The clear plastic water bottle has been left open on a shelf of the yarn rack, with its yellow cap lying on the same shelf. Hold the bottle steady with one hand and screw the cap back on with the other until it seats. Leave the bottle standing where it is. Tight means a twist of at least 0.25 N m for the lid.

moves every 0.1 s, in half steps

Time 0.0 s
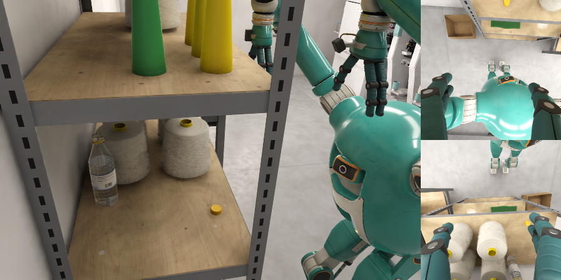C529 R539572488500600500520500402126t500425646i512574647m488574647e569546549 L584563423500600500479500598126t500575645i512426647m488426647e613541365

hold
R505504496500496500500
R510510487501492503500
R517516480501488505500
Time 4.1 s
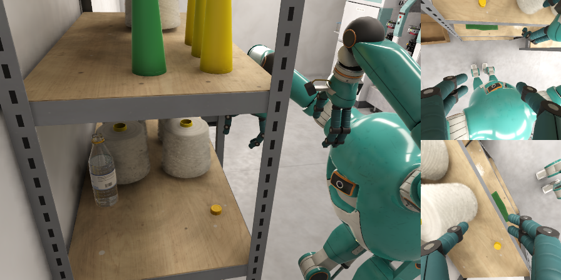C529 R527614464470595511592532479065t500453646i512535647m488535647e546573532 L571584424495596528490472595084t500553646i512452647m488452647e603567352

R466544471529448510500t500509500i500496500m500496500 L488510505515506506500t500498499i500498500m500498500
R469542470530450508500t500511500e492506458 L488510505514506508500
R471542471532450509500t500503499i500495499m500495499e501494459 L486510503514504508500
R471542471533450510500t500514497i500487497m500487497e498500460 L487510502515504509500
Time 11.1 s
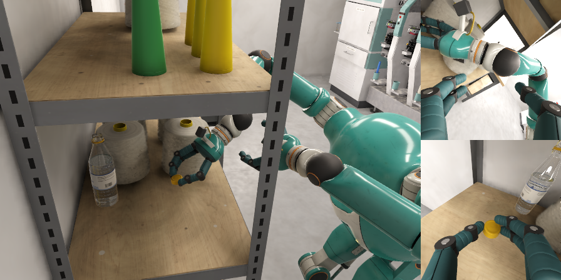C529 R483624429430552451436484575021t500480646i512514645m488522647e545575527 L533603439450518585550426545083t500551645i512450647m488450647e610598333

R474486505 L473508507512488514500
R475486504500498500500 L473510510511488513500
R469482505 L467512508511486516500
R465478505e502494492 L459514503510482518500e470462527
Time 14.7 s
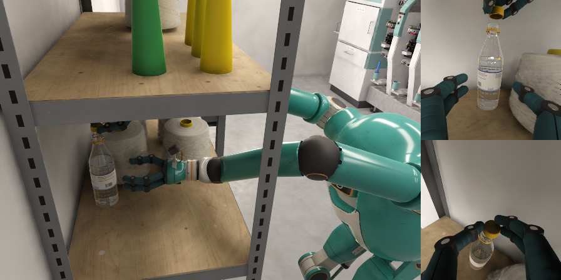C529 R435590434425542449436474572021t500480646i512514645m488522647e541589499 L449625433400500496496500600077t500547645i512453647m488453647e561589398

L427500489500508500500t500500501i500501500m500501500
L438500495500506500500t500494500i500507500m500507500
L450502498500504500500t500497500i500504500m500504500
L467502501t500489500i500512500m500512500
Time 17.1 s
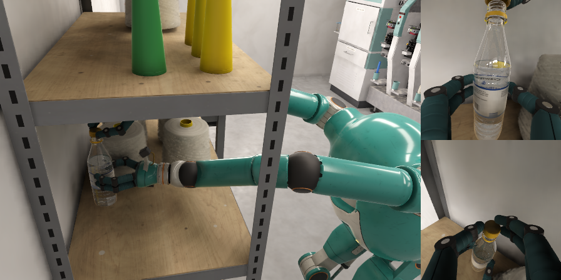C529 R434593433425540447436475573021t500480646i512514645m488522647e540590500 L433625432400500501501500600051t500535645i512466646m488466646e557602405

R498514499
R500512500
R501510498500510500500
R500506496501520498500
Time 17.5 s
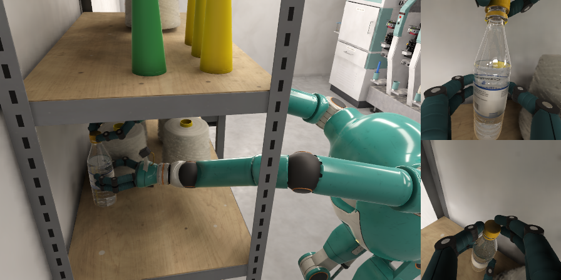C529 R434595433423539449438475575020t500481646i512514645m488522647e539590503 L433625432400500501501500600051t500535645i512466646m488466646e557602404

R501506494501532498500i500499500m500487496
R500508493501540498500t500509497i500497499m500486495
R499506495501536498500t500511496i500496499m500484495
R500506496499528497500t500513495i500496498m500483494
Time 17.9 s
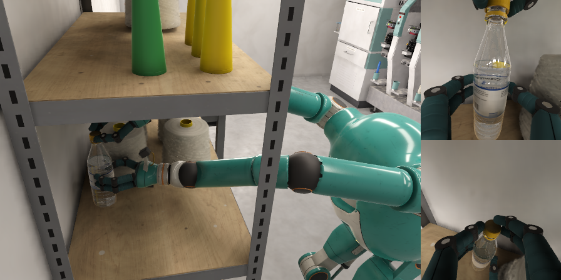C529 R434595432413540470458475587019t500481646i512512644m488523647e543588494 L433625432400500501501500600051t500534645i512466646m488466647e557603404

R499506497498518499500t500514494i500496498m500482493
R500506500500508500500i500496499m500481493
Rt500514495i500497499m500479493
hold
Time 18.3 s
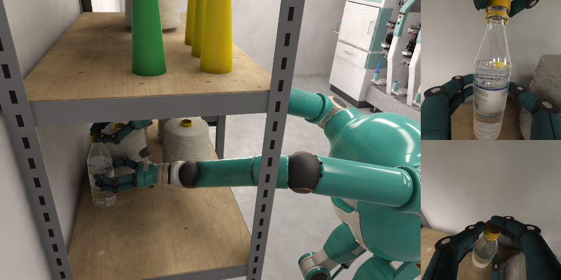C529 R434595432411539476465476590016t500483645i512507643m488523647e544588490 L433625432400500501501500600051t500534645i512466646m488466647e557602404

Rt500510497m500484495
R497506501500498500500t500503499i500501500m500494499
Rt500499500m500501500
R499506502500496500500t500498500i500503501m500502500
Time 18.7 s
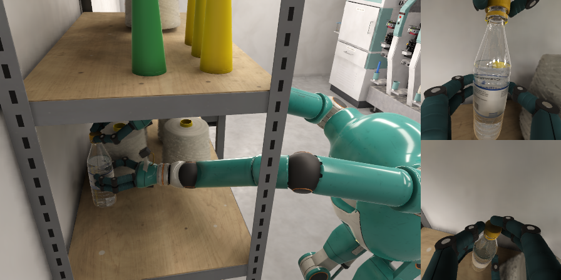C529 R434595432411539475464475590017t500481645i512507642m488524647e544588491 L433625432400500501501500600051t500534645i512466646m488466647e557602404

R499504502500494500500t500497500i500504501m500503500
R498500503500486504500t500496500i500505501m500504500
R501500503497474510500t500490499i500515502m500506499 L501504503
R501500505495460513500t500492500i500515503m500502500
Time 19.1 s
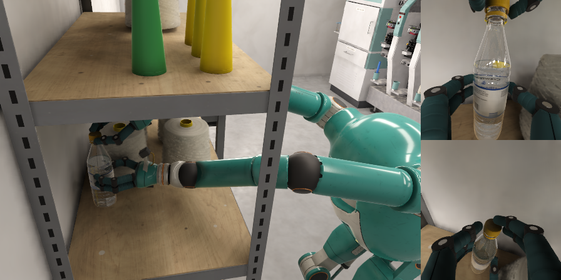C529 R434596432413536465455475586029t500476645i512514644m488529647e542586499 L433625432400500501501500600051t500534645i512466646m488466647e557602404

R502502504494452515500i500513502m500500499
R501500505494454515500m500499500
R499496506496460511500i500504501
R496494507496464507500t500505500i500496501m500495500
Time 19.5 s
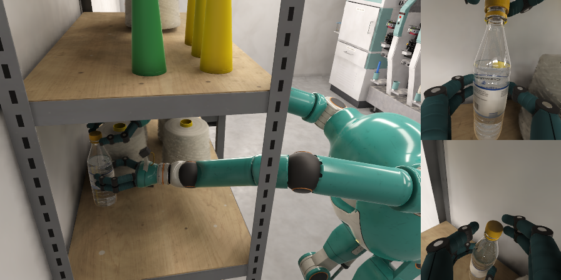C529 R434595432426526438432473568040t500471645i512527646m488529647e536593513 L433625432400500501501500600051t500534645i512466646m488466647e557602404

R494498506497468505500t500512500i500489501m500488500
R495500504500474504500t500512500i500489500m500488500
R500502500501484503500t500501499i500500499m500498499
R502502497502498501500t500503497i500500498m500497497
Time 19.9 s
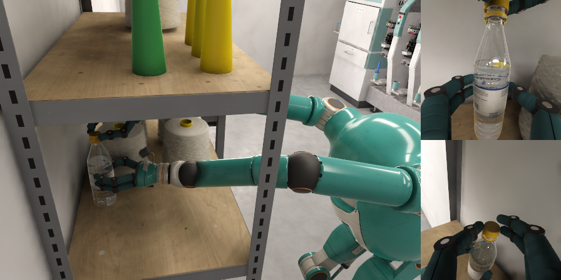C529 R434595433439524425421472555025t500479646i512518647m488523648e535600509 L433625432400500501501500600051t500534645i512466646m488466647e557602404

R502500497500514500500t500508495i500496497m500492496
R503500495500524500500t500508497
R504502493500526500500i500496499m500491498
R504504493501528498500t500505499
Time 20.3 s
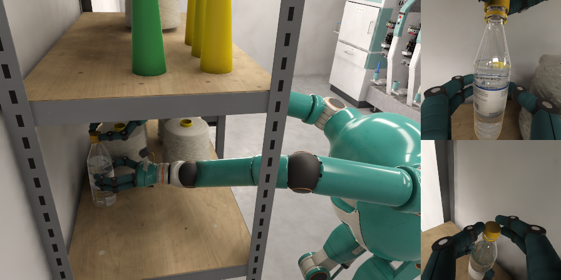C529 R434595432428524434430471566021t500482643i512515644m488524646e535595514 L433625432400500500500500600051t500534645i512466646m488466647e557602404

R503504495499528497500i500499500m500489497e516450489
R501506494499530497500t500505499i500498500m500488497
R500506493499534497500t500507499i500497500m500487497e516472465
R500506493499538497500t500508498i500497500m500485496
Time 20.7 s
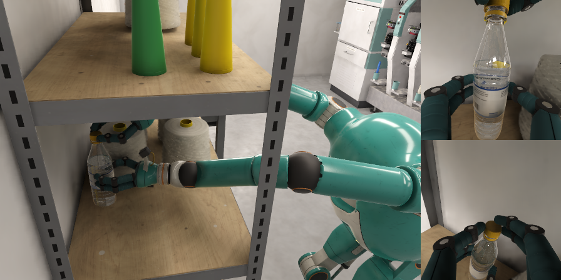C529 R434595432416524452447471580019t500483644i512513644m488524647e539586510 L433625432400500501501500600051t500534645i512466646m488466647e557602404

R499506495498542499500i500497499m500484495
R497504493500546500500t500509497i500496499m500481495
R495504492500546500500t500504499i500499500m500491498
R497504493498540499500t500500499i500502501m500501500
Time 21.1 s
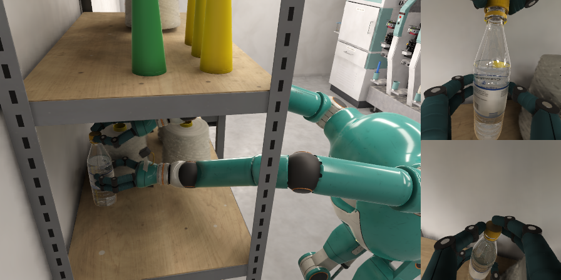C529 R434595431405523480474471592017t500483644i512510643m488525647e542587496 L433625432400500501501500600051t500534645i512466646m488466647e557603405

R499504497499524497500t500498500i500504501m500502500
R500504500499508497500t500497500i500505500m500502499
R499504502498492499500t500496500i500505500m500503499
R498502503500480500500t500492501i500511501m500506499
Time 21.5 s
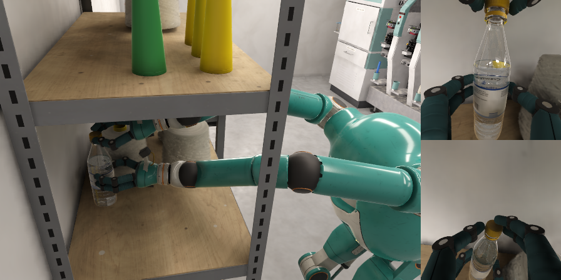C529 R434595431404524488481472594024t500480644i512514644m488528647e544589491 L433625432400500501501500600051t500534645i512466646m488466647e557602404

R500500504500470500500t500492501i500512502m500504500
R501500505500458500500t500493501i500510502m500500501
R503500507500454500500t500496501m500497500
R500502507498460499500i500503501
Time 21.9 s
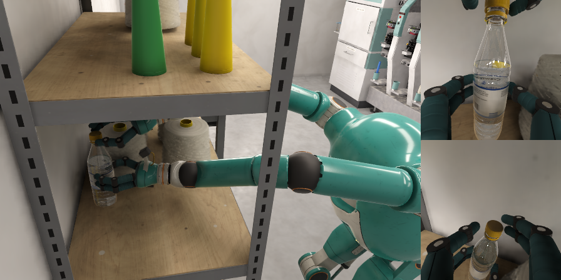C529 R434596432411524462456472585039t500472645i512526646m488530647e540585506 L433625432400500501501500600051t500534645i512466646m488466647e557602404

R500500504498464499500i500502501
R498498503500468500500
R497498505501470503500t500499500i500501500
R497496505501472503500
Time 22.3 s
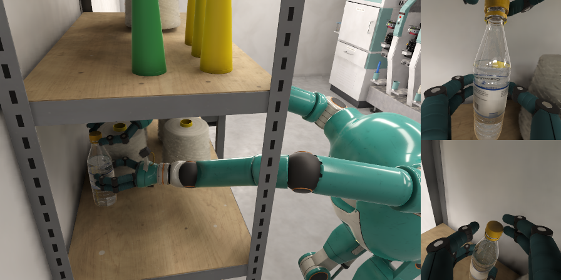C529 R434595432423524441437472572040t500471645i512528647m488529647e537591514 L433625432400500501501500600051t500534645i512466646m488466647e557602404

R496496507501472503500t500501500i500498500m500498500
R495498504502472501500t500510500i500489500m500490500
R495502504502472501500t500511500i500488500m500488500
R497502501499480502500t500503500i500499500m500498500
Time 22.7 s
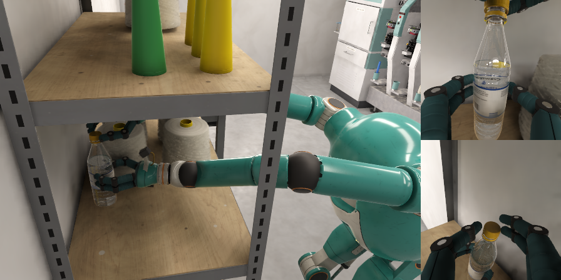C529 R434595433436524427423472558026t500478645i512520647m488523647e535600511 L433625432400500501501500600051t500534645i512466646m488466647e557602404

R501504498t500500499i500500499m500499499
R502500497502508501500t500505497i500498498m500495497
R503500495503520499500t500507497i500495498m500493498
R504500493500526500500t500503499i500498499m500496499
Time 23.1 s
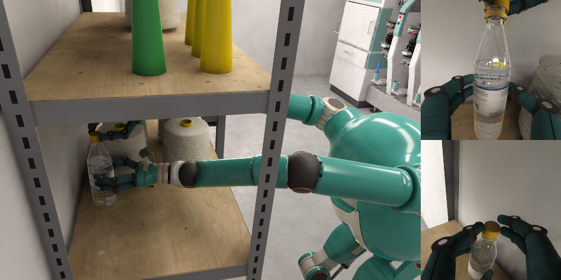C529 R434595433434525429425472560023t500480644i512518645m488523646e535599513 L433625432400500500500500600051t500534645i512466646m488466647e557602404

R504502493498528499500t500503500i500498500m500494499e510460515
R504504493498530499500e513456498
R501506494499530497500m500493498
R501504491499534497500t500503499i500498500m500491498
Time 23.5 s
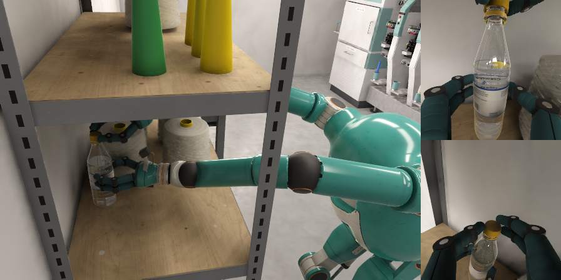C529 R434595432420524445440472575022t500481644i512516645m488524647e537590513 L433625432400500500500500600051t500534645i512466646m488466647e557602404

R500504493499538497500t500505498i500497499m500490497
R500504493500542500500t500506498i500496499m500488497
R498504492500548500500t500507498i500496499m500487496
R496502491498548499500t500508498i500496499m500485496
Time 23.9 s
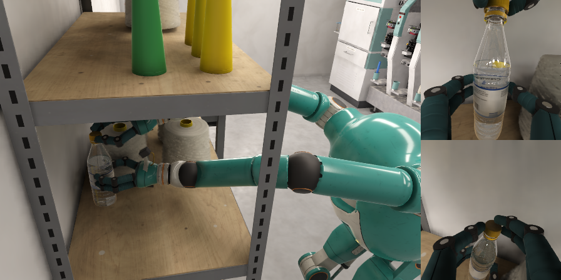C529 R434595432407524472466471589019t500483643i512513644m488524647e541587502 L433625432400500501501500600051t500534645i512466646m488466647e557603404

R498502492498540499500t500508497m500485495
R498504496499528497500t500510497i500496499m500483495
hold
R500504500500504500500
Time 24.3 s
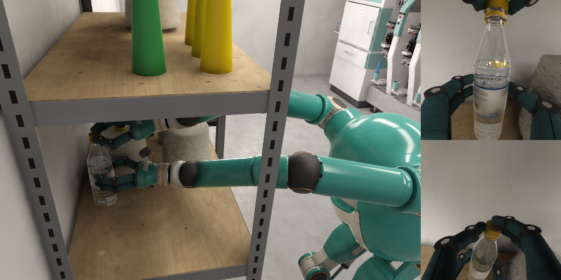C529 R434595431403524491484472595016t500484644i512509643m488524647e544591488 L433625432400500501501500600051t500534645i512466646m488466647e557602404

Rm500482495
hold
hold
R498502499498498499500t500505498i500499500m500489497
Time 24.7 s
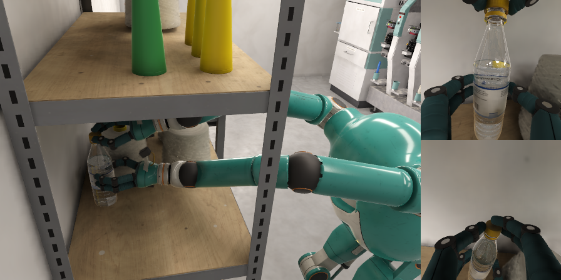C529 R434595431403524492485472595015t500484644i512508643m488524647e544591488 L433625432400500501501500600051t500534645i512466646m488466647e557602404

Rt500501500i500499500m500499500
R497502501500496500500t500499500i500502500m500501500
R497502501500494500500t500497500i500504500m500502500
R498502503500486500500t500496500i500505500m500503499
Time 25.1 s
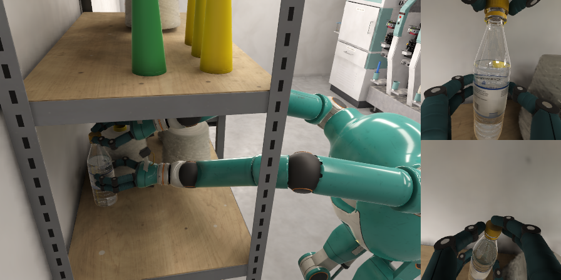C529 R434595431404524489482472594019t500482644i512509643m488526648e543590490 L433625432400500501501500600051t500534645i512466646m488466647e557602404

R498502503500476500500t500492500i500512501m500506499
R499500506500464500500t500491501i500515503m500506500
R500500507501454498500t500493501i500513503m500502500
R499500509498456499500t500496501i500509502m500498500
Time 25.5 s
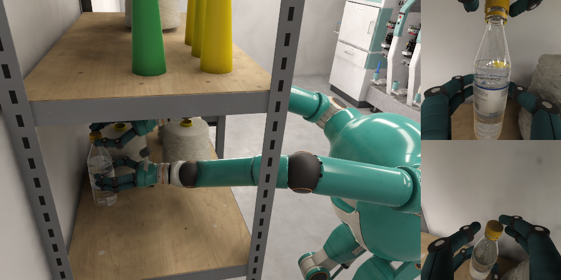C529 R434596432409525466459472587037t500473645i512523646m488532647e540587505 L433625432400500501501500600051t500534645i512466646m488466647e557602404

R498498508498462499500
R498500503500464500500
R496496502501466503500t500499500
R494498506501470503500i500501500
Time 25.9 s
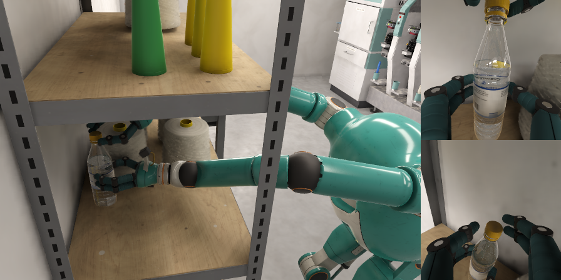C529 R434596432422524443438472573040t500471645i512527646m488530647e537591513 L433625432400500501501500600051t500534645i512466646m488466647e557602404

R496498507499472502500t500501500i500500501m500498499
R497500505502472501500t500509500i500491500m500490499
R495500504502472501500t500512500i500488500m500488500
R497502501502480501500t500510500i500493500m500489500
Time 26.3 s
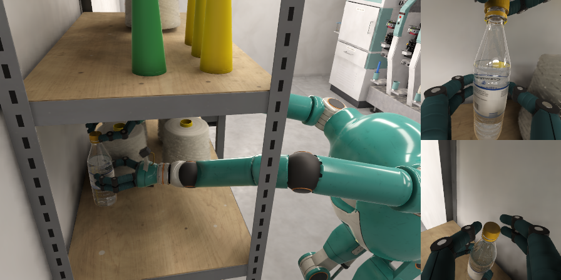C529 R433595433435524428424473559027t500478645i512521647m488523647e535600511 L433625432400500501501500600051t500534645i512466646m488466647e557602404

Rt500501499i500500499m500500499
R502500497502506501500t500505497i500498498m500495497
R502500497500518500500t500511495i500493497m500490496
R503502495500526500500
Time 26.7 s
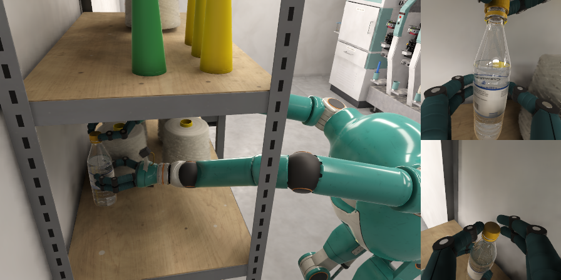C529 R434595433434525429425472560022t500481644i512517645m488523646e535599512 L433625432400500501501500600051t500534645i512466646m488466647e557602404

R504504493500528500500t500512496i500492498m500487496e508464518
R504504493498528499500m500485496
R501506494499530497500m500484495
R501506494499536497500i500498500m500482495e513468470
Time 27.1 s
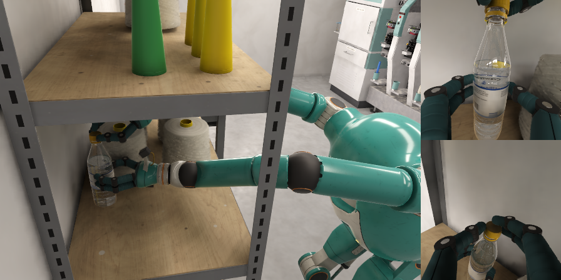C529 R434595432420524445440471575017t500484644i512510643m488525647e537591513 L433625432400500501501500600051t500534645i512466646m488466647e557602404

R501504491499540497500
R498504492498544499500
R497504493498548499500
R498504492498546499500t500505499m500490498
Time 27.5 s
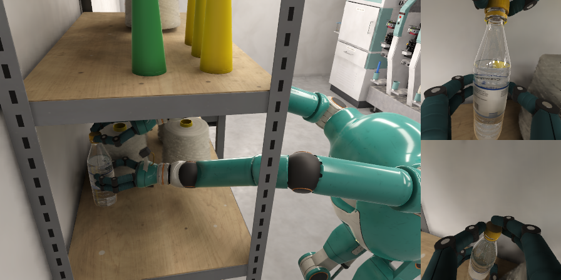C529 R434595432407524473466472590016t500484644i512508643m488525647e540588501 L433625432400500501501500600051t500534645i512466646m488466647e557602404

R497504493498540499500t500501500m500501500
R498504496500524500500t500499500i500502500m500501500
R500504500501508498500t500497499i500504500m500502499
R498502503500492500500t500496500i500505500m500502499
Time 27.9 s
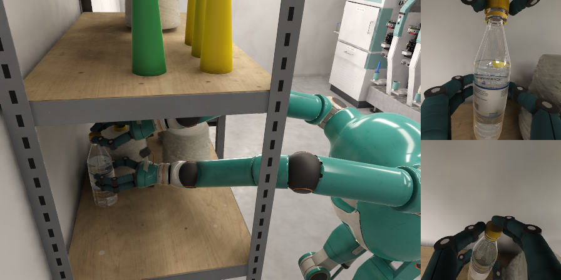C529 R434596431403524490483472594020t500482644i512510643m488527647e543592489 L433625432400500501501500600051t500534645i512466646m488466647e557602404

R498502503498480499500t500491501i500513502m500506500
R499500506498470499500t500491502i500514503m500505500
R501500505500458500500t500493501i500512502m500501500
R500502507500454500500t500496501i500508502m500497500
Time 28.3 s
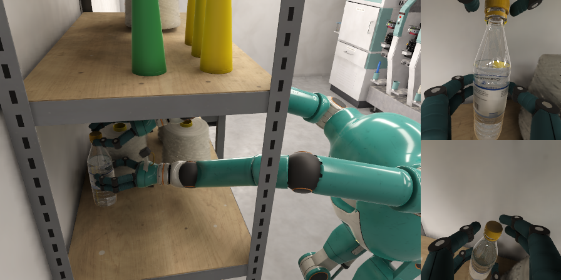C529 R434596432408524470464472589038t500473645i512524646m488532647e539589503 L433625432400500501501500600051t500534645i512466646m488466647e557602404

R500500507500458500500
R500500504500462500500
R498498503500464500500t500499500i500501500
R496496507499468502500
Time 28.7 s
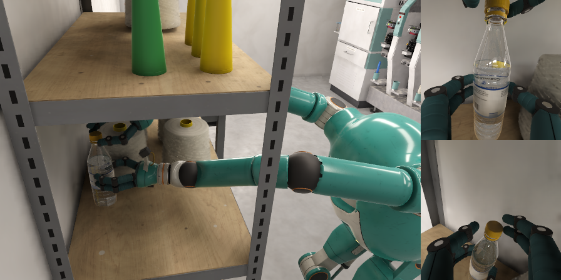C529 R434596432420525445439472575040t500471646i512528647m488529647e537592513 L433625432400500501501500600051t500534645i512466646m488466647e557602404

R497496505499470502500
R494498506502470501500t500507500i500493500m500492500
R495500504502470501500t500512500i500488500m500487500
R499504502501476503500t500507500i500495500m500495500
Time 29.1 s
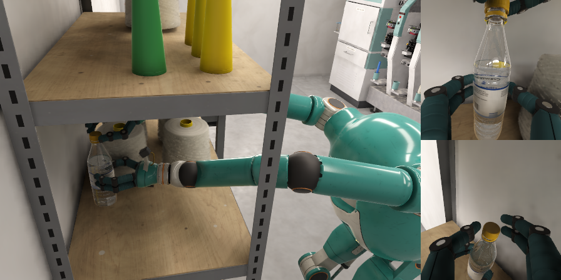C529 R433595433435524428424473560029t500477646i512522647m488523647e535600511 L433625432400500501501500600051t500534645i512466646m488466647e557602404

Rt500504499i500497499m500496499
R499500497502502501500t500507496i500496497m500492496
R500500496501516498500t500512494i500491496m500487495
R503502495500524500500m500488496
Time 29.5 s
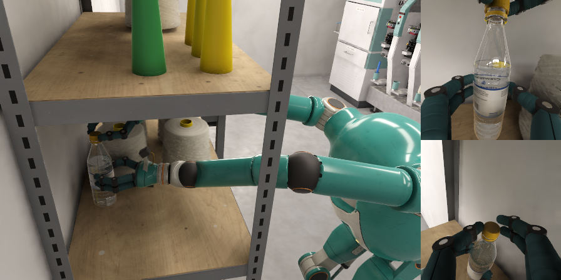C529 R433596433435525429425472560022t500480644i512516644m488523647e535600511 L433625432400500501501500600051t500534645i512466646m488466647e557602405

R506502494500528500500t500512496i500494499m500486496
R504504493500530500500t500510497m500485495e510460506
R504504493499530497500t500505499i500502501m500487496
R501504494499534497500t500500501i500506502m500490497
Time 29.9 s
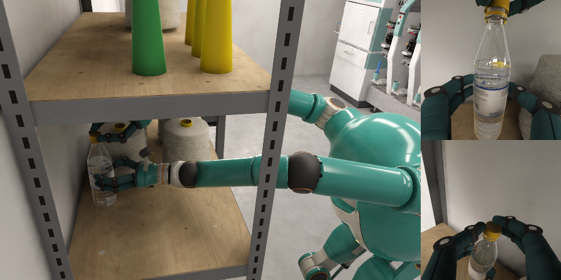C529 R434596432420524444439471574018t500482644i512511643m488524647e536592514 L433625432400500501501500600051t500534645i512466646m488466647e557603404

R500504493499540497500t500501500i500504502m500488497
R498504492498546499500t500504499i500501501
R498504492498550499500t500507498i500498499m500487496
R498504492498548499500t500508497i500496498m500486495
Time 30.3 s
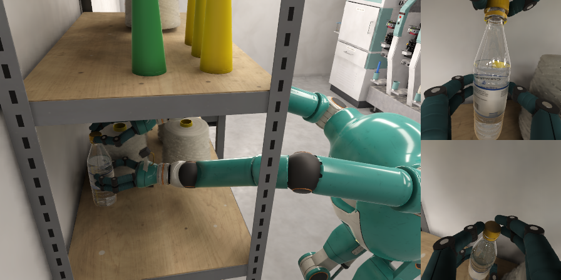C529 R433595432407524472466472590020t500481644i512514645m488523647e540589502 L433625432400500501501500600051t500534645i512466646m488466647e557603404

R498504492500538500500t500509496m500485495
R499504495500526500500t500510496i500497499m500484495
R498504499499514497500t500510497i500497500m500482495
Rt500508498i500499500m500484495
